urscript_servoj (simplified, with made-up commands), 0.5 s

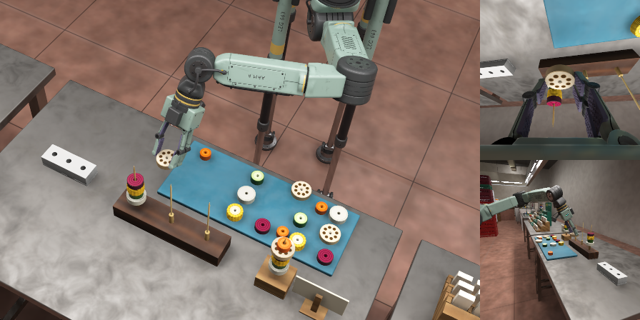R joints -19 109 85 102 97 77 117, 742 -327 161, 46 -20 -87, 40 92 0, 48. Torso joints 618. Base. Camera 1695 -48 1457, -60 -6 -80, -20 98 8
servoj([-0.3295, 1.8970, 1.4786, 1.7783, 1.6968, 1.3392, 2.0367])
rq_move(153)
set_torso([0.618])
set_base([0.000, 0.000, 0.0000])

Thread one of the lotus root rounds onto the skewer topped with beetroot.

servoj([-0.1259, 1.9206, 1.3823, 1.3692, 1.6660, 1.4772, 2.2704])
rq_move(156)
